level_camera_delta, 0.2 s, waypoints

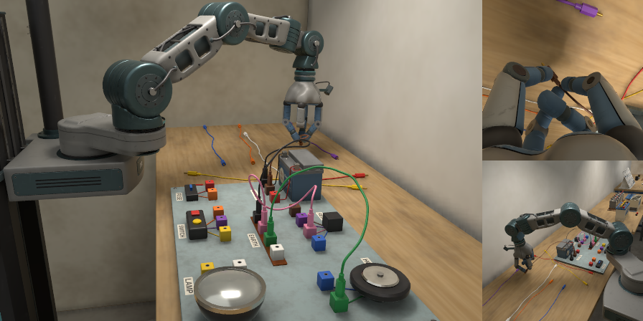R 175 326 1188, -3 99 -10, -23 -11 -97, 0, tips 0 -33 159, 10 0 157, 0 -23 109, -10 0 157. Base. Camera 1247, 0 32 95, 100 -1 0

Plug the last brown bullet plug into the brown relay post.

Rt500512498i497500499m500500500r502500499 B500500500
